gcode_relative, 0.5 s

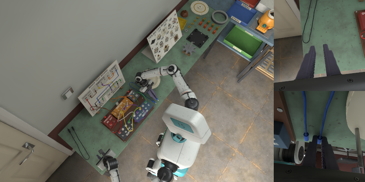R 310 -358 20, -70 15 -70, -21 -98 0, 11. L 491 280 211, 49 -13 -86, -25 -97 0, 20. Base. Camera 245 379 1825, 12 -37 -92, -91 -41 5

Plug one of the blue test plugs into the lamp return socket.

T1 G91 G1 X11.0 Y6.7 Z91.1 A-13.3 B-23.4 C0.5 S0.4
